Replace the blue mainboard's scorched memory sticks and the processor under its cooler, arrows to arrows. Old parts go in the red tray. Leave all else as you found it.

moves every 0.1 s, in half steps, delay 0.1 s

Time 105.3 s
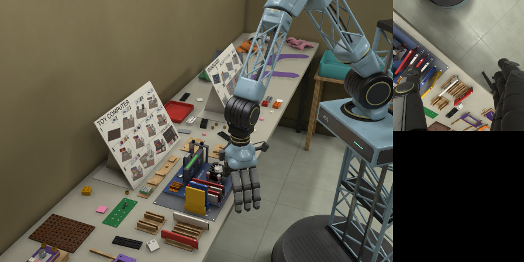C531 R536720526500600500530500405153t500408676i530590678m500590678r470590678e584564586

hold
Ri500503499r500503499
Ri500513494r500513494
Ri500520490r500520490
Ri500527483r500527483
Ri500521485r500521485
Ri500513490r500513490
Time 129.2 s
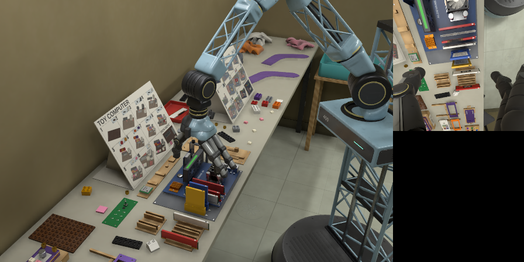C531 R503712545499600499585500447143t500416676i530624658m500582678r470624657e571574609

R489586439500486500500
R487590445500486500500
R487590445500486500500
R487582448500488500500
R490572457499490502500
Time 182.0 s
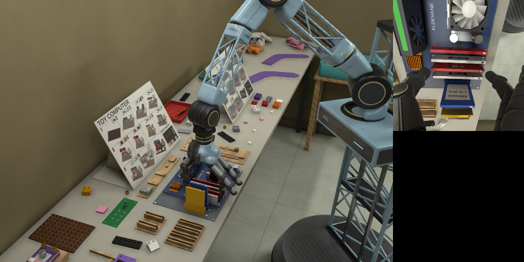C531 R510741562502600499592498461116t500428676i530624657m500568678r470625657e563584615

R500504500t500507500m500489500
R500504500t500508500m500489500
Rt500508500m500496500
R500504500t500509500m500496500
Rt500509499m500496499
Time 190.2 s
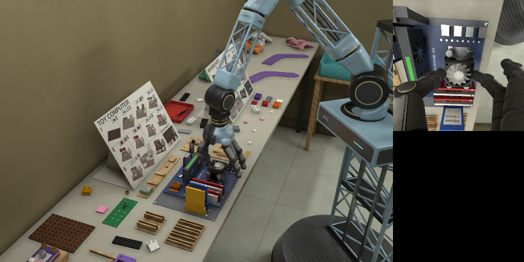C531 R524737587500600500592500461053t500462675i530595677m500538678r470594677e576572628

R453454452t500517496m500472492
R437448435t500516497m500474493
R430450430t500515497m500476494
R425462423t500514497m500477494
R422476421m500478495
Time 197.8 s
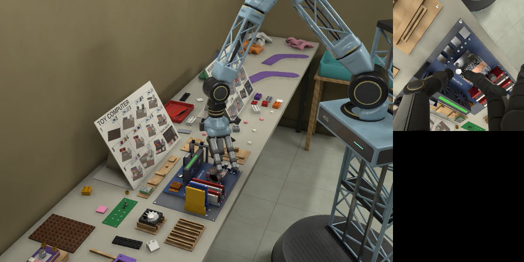C531 R523738600503600491529491405020t500477675i530624657m500521678r470625657e578572632

hold
R501506498
R501514498
R501518498
R500516500
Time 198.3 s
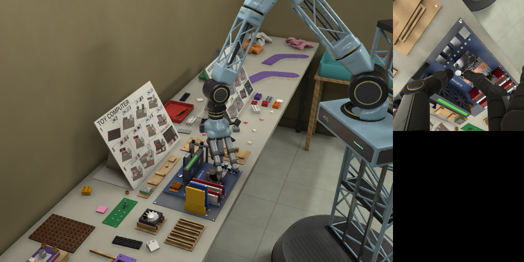C531 R523740599503600491529491405020t500477676i530625657m500521678r470625657e576573631

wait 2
R500500500
hold
Rt500501500m500499500
Rt500504500m500496500
R500498500
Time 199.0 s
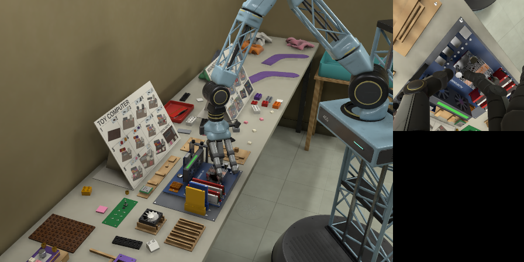C531 R523741599503600492529491405020t500478676i530625657m500520678r470625657e576574631

Rt500504500m500496500
R500500500t500504500m500496500
Rt500499500m500499500
Rt500511495i500496503m500482492r500497503
Rt500523489i500493506m500465481r500494506
R500500500500496500500t500531483i500493506m500455470r500492506
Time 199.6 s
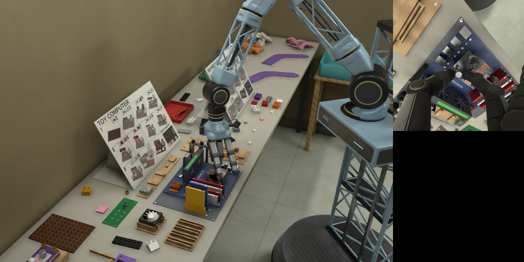C531 R523741599503600492529491405012t500482675i530624658m500516678r470625657e576574631

R500500500500478500500i500492506m500456472r500492506
R500498500500462500500t500530484i500492506m500455472r500492506
R500498500500454500500i500492505r500492505
R500498500500450500500i500492505r500492505
R500498500500450500500i500492505r500492505
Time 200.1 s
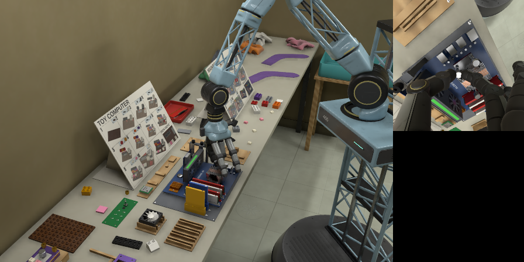C531 R523742599505600493551491414008t500484674i530612667m500515677r470612667e575576634

R500498500500452500500i500492505r500492505
R500498500500452500500i500492505m500455471r500492505
R500498500500452500500i500491504r500492504
R500498500500450500500
R501498498500450500500
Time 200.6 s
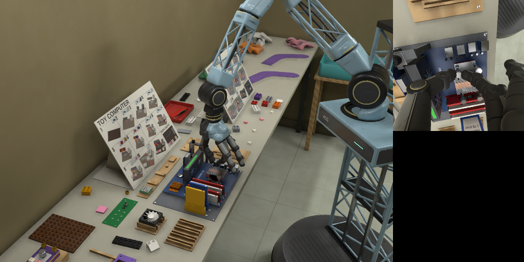C531 R523741599508600496584491446008t500484674i530599674m500515677r470599674e574579640

R501498498500452500500i500498501r500497501
R501498498500452500500
R500498500500452500500
R500498500500456500500
R500498500500472500500
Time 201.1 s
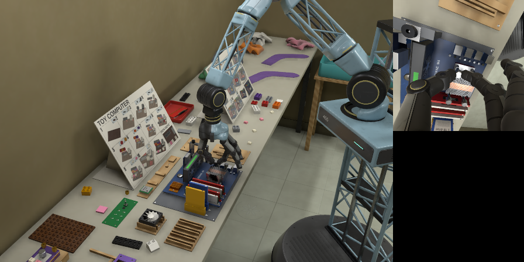C531 R523741599509600500599491494008t500484674i530594676m500515677r470595676e573582644

hold
hold
Rt500522489m500465480
Rt500508497m500487495
Rt500499500m500499500
Rm500501500
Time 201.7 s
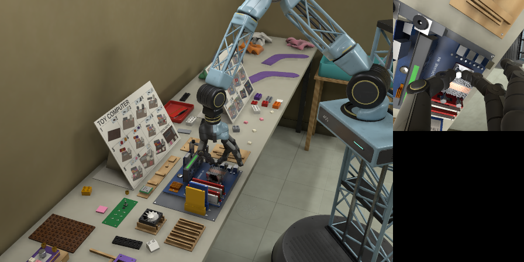C531 R523741599509600501600491502012t500482675i530594676m500517678r470594676e573582645

hold
Rt500500499m500500499
Rt500499499m500501499
Rt500498499
R501494498
R501488498t500499500
R500480500t500499501i500511494m500501501r500511494
R501474498500504500500t500499501i500520489m500502501r500520489
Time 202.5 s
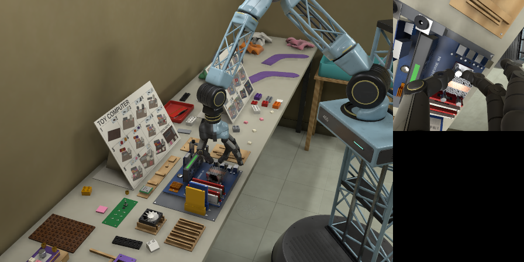C531 R523740599509600501600491502016t500479674i530595676m500518677r470595676e574581645

R501478488499520502500t500498501i500520488r500520488
R501484476500538503500t500498501i500517488r500517488
R503490470500548503500i500511492r500511491
R504492468500550503500i500508494r500508494
R504492471502548504500
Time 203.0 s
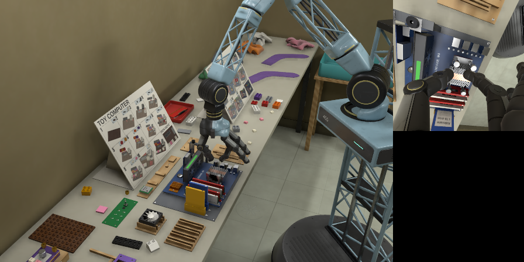C531 R523735595507600499597493478019t500477675i530620661m500520678r470620661e576576640

R503494470503548502500i500502498r500502499
R504496468502548501500
R503500470500548503500
R502502471502548504500
R504502468503548502500r500501499
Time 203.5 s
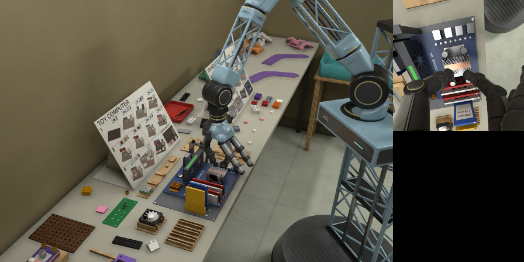C531 R524734585503600498574496433020t500477675i530624657m500520678r470623658e577571624

R504506468503548502500
R503508470503548502500r500502498
R503510470503548502500
R503510472503544502500
R503510482502526501500
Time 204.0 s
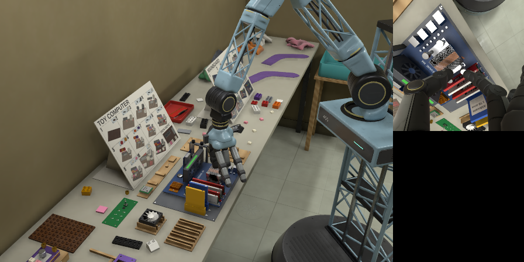C531 R525736577500600500537500407020t500477675i530625657m500520678r470623659e576569609

R502508494
hold
hold
hold
R500508500
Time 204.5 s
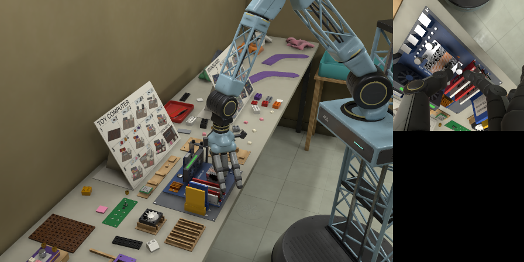C531 R525738576500600500530500405020t500477675i530625657m500520678r470623659e576570608

R501516498
R501518498
R500514500
R500508500
hold
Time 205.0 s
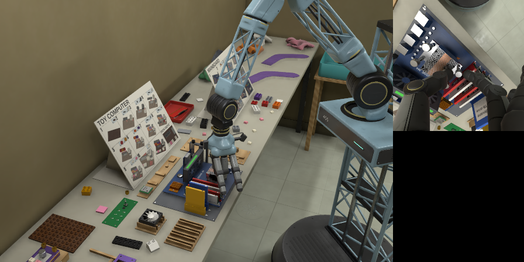C531 R525741575500600500530500405020t500477675i530625657m500520678r470623659e573572606

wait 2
Rt500501500m500499500r500502498
Rt500504500m500496500
hold
Rt500504500m500496500
Rt500504500m500501500
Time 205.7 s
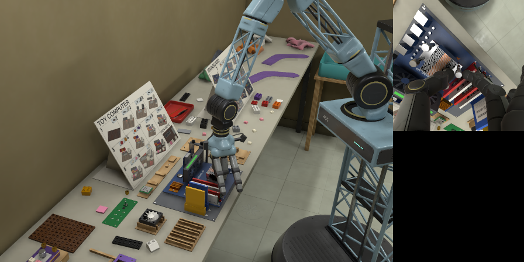C531 R525741575500600500530500405014t500481676i530625657m500518678r470622659e573572606

Rt500499500m500499500
Rt500511495i500497503m500481492r500501499
R500500500500498500500t500522489i500493506m500464481r500497502
R500500500500480500500t500531483i500493506m500454470r500494505
R500500503500460500500t500530484i500492506m500456471r500493506
R500500503500450500500i500492506r500494504
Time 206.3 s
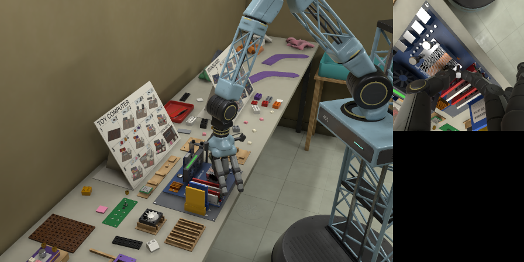C531 R525741575500600500540500408008t500483674i530618662m500515677r470615665e573572607

R500498500500448500500i500492506m500455472r500495503
R500498500500448500500i500492505r500495503
R500500500498450499500i500492505r500493504
R500500500498450499500i500492505r500492504
R500498500500450500500i500492505r500493504
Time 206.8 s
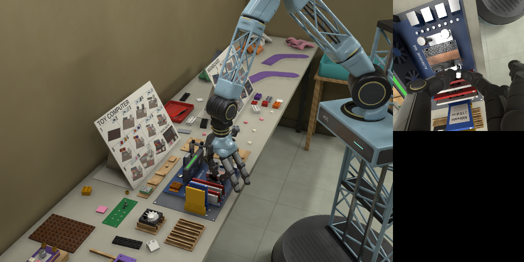C531 R525741575501600500581500441008t500483674i530605672m500515677r470604672e571575616

R500498500500450500500r500494503
R502500501500450500500r500494503
R502500501499450502500e496512535
R500500500500450500500
R500500500500450500500r500498501
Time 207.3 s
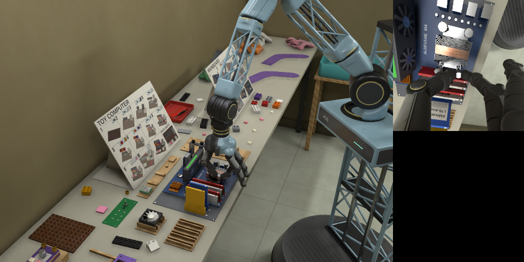C531 R525741575500600500599500485008t500483674i530599675m500515677r470596676e570578624

R500500500500450500500
R502498501500450500500
R502500501498454499500
R502500501498472499500
R502500501500490500500
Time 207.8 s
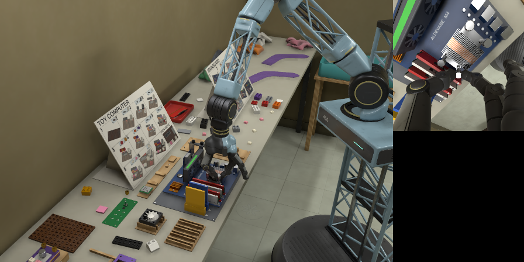C531 R525741575500600500597500526008t500483674i530599675m500514677r470595676e569581631

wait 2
R502498501t500515493m500475488
Rt500501500m500499500
Rt500499500m500501500
R500500500
R500500500t500500499
Rt500500499m500500499
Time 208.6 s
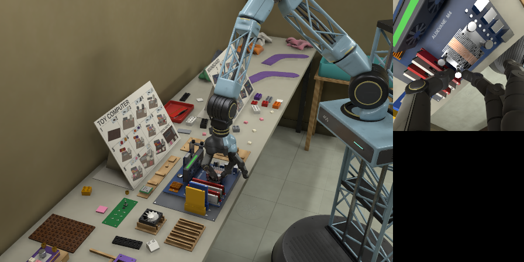C531 R525741576500600500596500527013t500481675i530599675m500517678r470595676e569581631

Rt500499499m500501499
hold
R500496500m500501500
R500488500
R500478500t500500501i500503498m500501501r500504498
R502474501500504500500t500499501i500514491m500502501r500516491
R504480511500522500500t500498502i500515490m500502501r500519489
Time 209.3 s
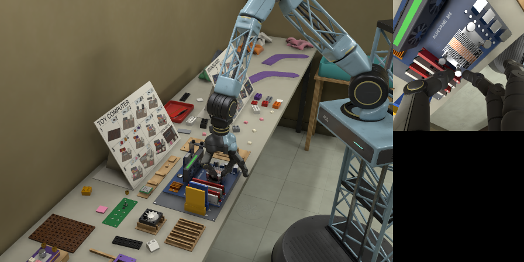C531 R525739576500600500596500526016t500479674i530599675m500518677r470596676e570579631

R509488522500542500500t500498501i500516489r500518489
R509492524500550500500i500513490r500514489
R511492526500552500500i500510492m500501500r500510492
R510492527500554500500
R511492526500554500500m500501500r500503497
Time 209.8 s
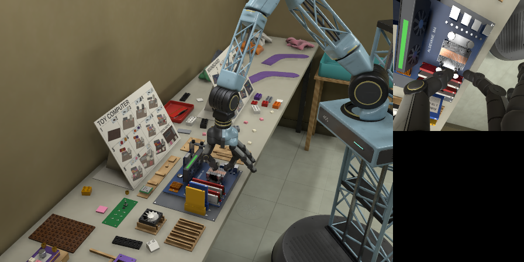C531 R527735581500600500600500491019t500477676i530621660m500520678r470621660e576573629

R511496526500552500500
R511500526500552500500i500501499r500501499
R511504526501552498500r500503497
R511506526501552498500r500503497
R512508527500554500500r500505496
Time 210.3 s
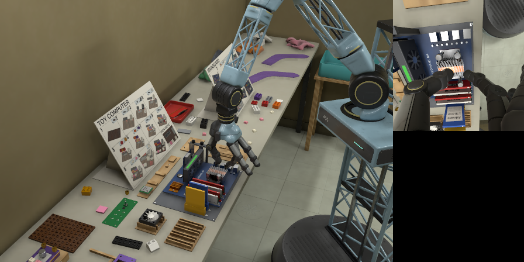C531 R530735588500600500580500439020t500477676i530624657m500521678r470621660e580568625

R511508526500552500500
R511506526500550500500
R509508524501546498500r500503497
R506506515503528500500
R502506504
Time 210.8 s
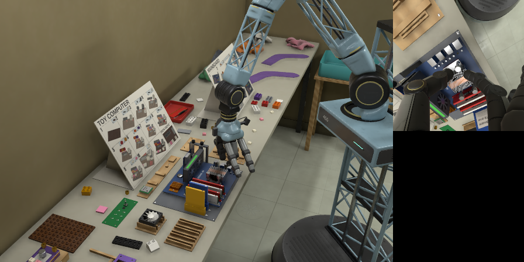C531 R533737595500600500546499411020t500477676i530624657m500521678r470624658e582566622

R500504500500500500500
hold
hold
hold
R501508498
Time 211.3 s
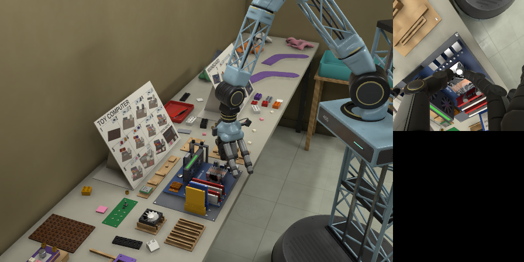C531 R533738595500600500543500410020t500477676i530624657m500521678r470622659e581567621

R502516497
R501518496
R500514497
R500508500
hold
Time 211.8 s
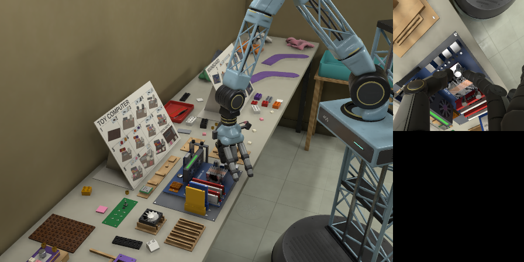C531 R533741594500600500543500410020t500477676i530624657m500521678r470622659e578569620

hold
R500500503t500501500m500499500r500502498
R499498504t500504500m500495500
hold
R499500502t500504500m500495500r500503497
Rt500504500m500501500
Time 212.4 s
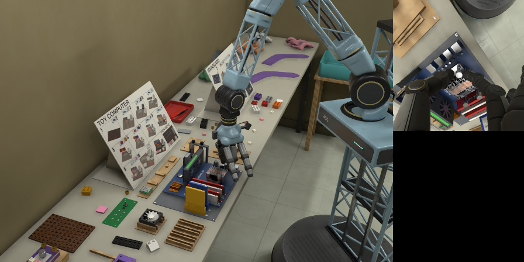C531 R533741595500600500543500410013t500481676i530624657m500518678r470621660e578569620

Rt500504500
Rt500504498i500499501m500490496r500503497
R500502500500498500500t500515493i500495504m500470486r500500499
R500502500500478500500t500526486i500493506m500455474r500497502
R500500500500458500500t500529484i500492506m500452470r500494504
R500500500500450500500t500529484i500492506r500495504
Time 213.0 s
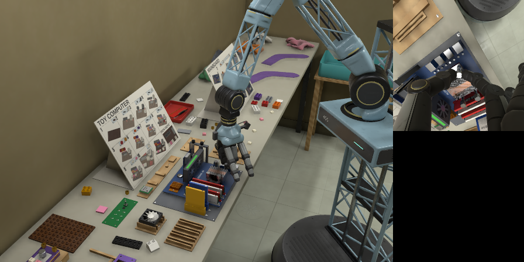C531 R533741595500600500553500415009t500484675i530619661m500516677r470615666e578569621

R500500500500448500500t500527485i500492506m500456473r500497502
R500500500500446500500t500522489i500492505m500463480r500498501
R500500500499446502500t500523488i500492505m500462478
R502500501499446502500i500492505r500496502
R502500501500448500500i500492505r500495503
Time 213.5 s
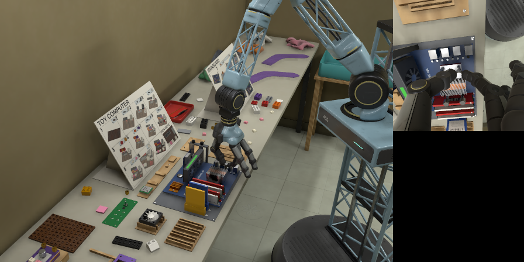C531 R533741595500600500589500455009t500484675i530606670m500516677r470607671e578571630

R502500501500448500500i500492504r500495503
R502500501500448500500t500527486i500492504m500458475r500495503
R502500501500448500500t500529484i500494503m500454471
R502500501500448500500r500498501
R502500501500448500500
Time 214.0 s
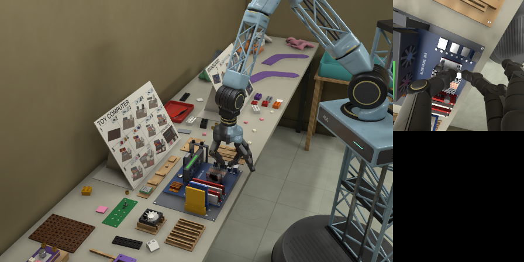C531 R533741595500600500600500502008t500484675i530595676m500515677r470601674e578574637

R502500501500450500500
R502500501500470500500
R503500502500490500500
hold
hold
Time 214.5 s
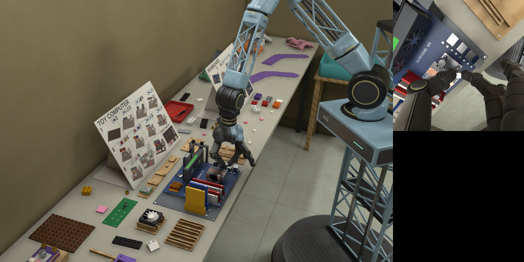C531 R533741595499600500597501526008t500484675i530595676m500515677r470600674e578576641

R503498502t500516493m500475488r500499500
Rt500501500m500499500r500499500
Rt500499500m500501500r500501500
R500500503r500501500
Rt500500499
Rm500501499
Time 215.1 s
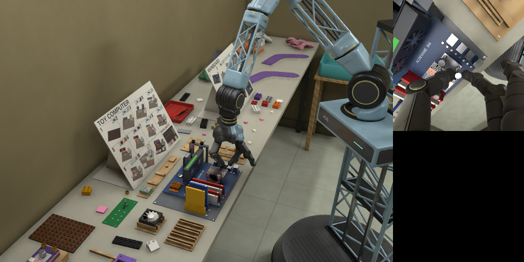C531 R533741595500600500597500526013t500481675i530595676m500517678r470600674e578576641

Rt500498499m500503499
R501500498500506500500m500503500
R501500498500538500500m500502501
R500500500500574500500
R500500500500590500500
R500500500501592498500t500499501i500514493r500511493
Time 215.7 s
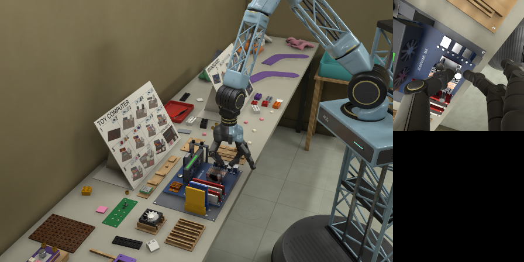C531 R533741595500600500600500498018t500479674i530595676m500520678r470600675e578574637

R500500500501592498500i500517491m500501500r500517488
R498498499500592500500t500499501i500520487r500518488
R501498498500590500500t500499501i500514490r500513490
R500500500500584500500i500512490r500508493
R500500500502552501500i500508494r500505496
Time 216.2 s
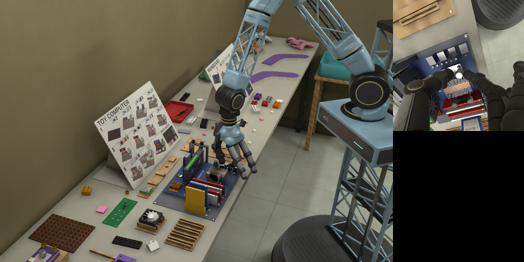C531 R533741595500600500556500417020t500477676i530618663m500521678r470620661e578569622

R500500500500518500500i500505496
R502500501501502498500
hold
hold
R500498497t500502500m500499501r500500499
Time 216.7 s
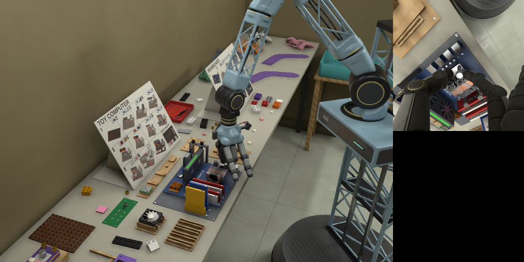C531 R533741595500600500542500409021t500477676i530624657m500521678r470624657e578569620

R498498496t500505500m500496500
Rt500505500m500495500
R501502498t500505500m500495500
Rt500501500m500495500
R500500500t500506497i500499501m500490496r500504496
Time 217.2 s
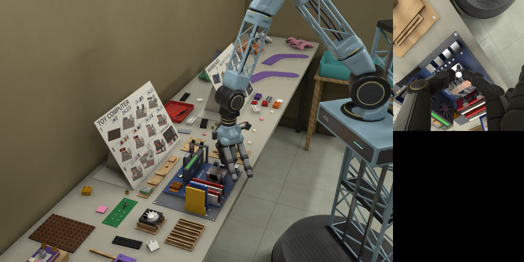C531 R533741595500600500543500409012t500481676i530624657m500516679r470619662e578569619

Rt500519491i500495504m500473486r500502499
R500502500500496500500t500530484i500493506m500458473r500498501
R500500500500478500500t500532482i500492506m500455470r500495504
R500500500500458500500t500531483i500492506r500492506
R502500501500448500500i500492506r500492506
R502498501500448500500i500492505m500455471r500493505
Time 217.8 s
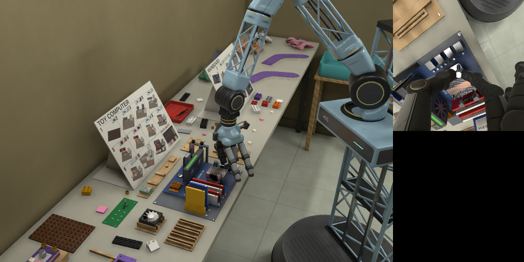C531 R533742595500600500561500420008t500483675i530614666m500515677r470613666e578570623

R502498501500448500500i500492505r500494504
R502500501500448500500i500492505r500495503
R502500501500448500500i500492505
R502498501498448499500i500493504r500497502
R502500501498448499500r500497502
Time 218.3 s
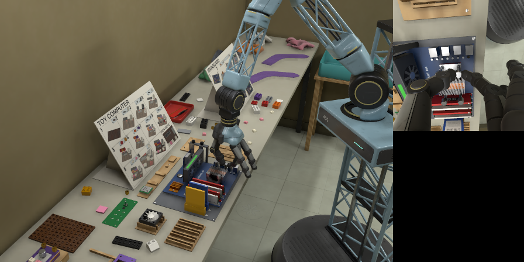C531 R533741595500600501591500459008t500483675i530602673m500515677r470605672e578572631

R502500501499448502500
R502498501499448502500i500498501r500499500
R502498501500448500500
R500500503500448500500
R500500503500452500500i500499500r500497501
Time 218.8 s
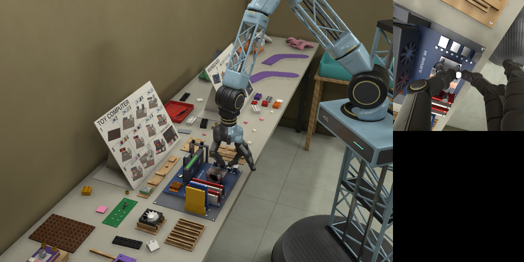C531 R533741595500600500600500507008t500483675i530598675m500515677r470602673e577575639

R500500503500470500500
Ri500498500r500495502
Ri500498501r500495502
hold
Rt500524489m500464480r500498501
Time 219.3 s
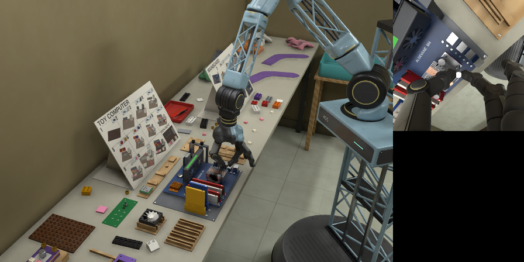C531 R533741595500600500597500526009t500483675i530595676m500515677r470596676e577576641

R500498503t500508497m500487495r500501500
Rt500499500i500500499m500499500r500502499
Rm500501500r500502499
Rt500500499
Rt500500499i500501500m500500499
R500500500t500498499m500502499
R500500500500500500500
hold
R500496500t500499500i500508496m500502500r500508496
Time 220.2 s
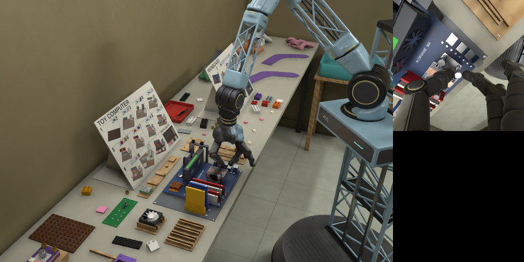C531 R533741595500600500597500526016t500479674i530596676m500518677r470597675e578576641

R501488498t500499501i500517491m500502501r500516491
R501478498t500499501i500517490r500518488
R498474499500504500500t500499501i500516489r500516489
R487480490501520498500t500499501i500513490r500512491
R476488482500538497500i500510492r500507494
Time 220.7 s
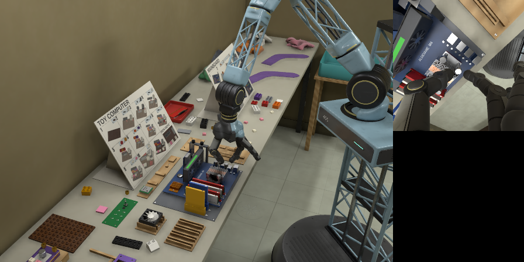C531 R532736594500600500598500519020t500477676i530619662m500521678r470621660e580573640

R472492477500548497500r500503497
R471492478501550496500r500502498
R471492478501548496500
R470494477498548496500i500501499e485508486
R471498476498550496500e482510487
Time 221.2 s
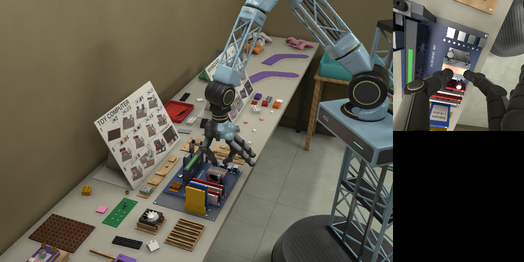C531 R525734589504600499598496478021t500477676i530624658m500521678r470624657e577574635

R471504478500550497500e482512481
R471510478500548497500e481512478
R471510478497548498500e481512478
R473510480497548498500e481510478
R474508481498544499500e484510481
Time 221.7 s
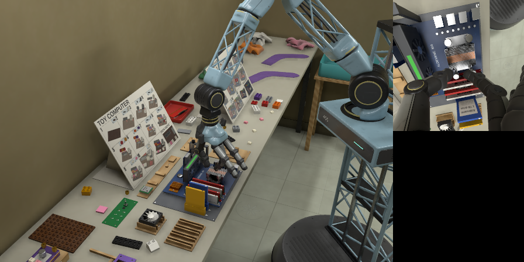C531 R516736582506600495574492433021t500477676i530624657m500521678r470624657e571578629

R485508486498526499500e490508487
R496506495e495504494
R502504501500500500500e498502499
hold
R500500500
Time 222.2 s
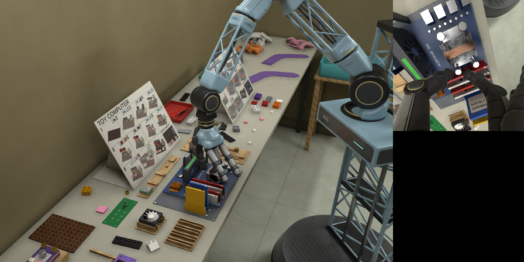C531 R515738580506600493565491425021t500477676i530624657m500521678r470624657e570579627

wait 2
R500508500
R498514499
R500518497
R501516498
R500508500
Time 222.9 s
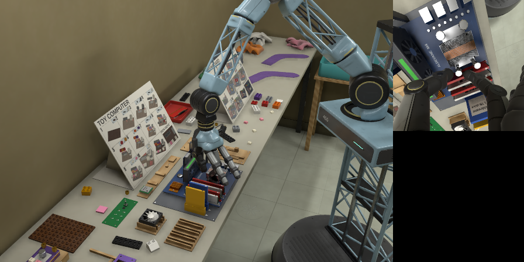C531 R514740580506600493566491425021t500477676i530624657m500521678r470624657e568580627

hold
hold
hold
Rt500504500m500497500
R500498500t500505500m500495500
Rt500505500
